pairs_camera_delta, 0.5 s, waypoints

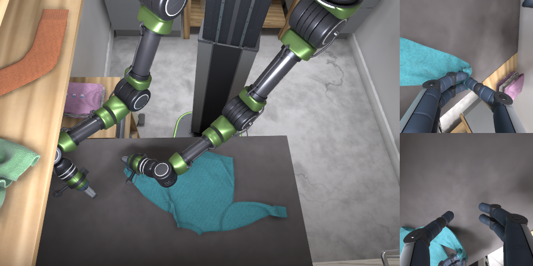R -422 214 1025, 2 49 87, -76 -56 33, 45, tips 0 -32 146, 12 31 147, -12 30 146. L -286 131 1102, -51 13 85, -72 -60 -34, 0, tips 0 7 143, 12 -7 145, -12 -7 145. Base. Camera 1186, 7 -42 -91

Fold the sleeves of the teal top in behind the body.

R: position x=+0 y=+0 z=+0 grip=+1 thumb thumb_x=+0 thumb_y=+1 thumb_z=+0 index index_x=+0 index_y=-1 index_z=+0 middle middle_x=+0 middle_y=-1 middle_z=+0 | L: position x=-9 y=-3 z=+14 rotation rx=-0.4 ry=+0.6 rz=+0.5 grip=+1 thumb thumb_x=+0 thumb_y=-5 thumb_z=-3 index index_x=+0 index_y=+4 index_z=-2 middle middle_x=+0 middle_y=+5 middle_z=-2 | base forward=+0 left=+0 turn_left=+0.0
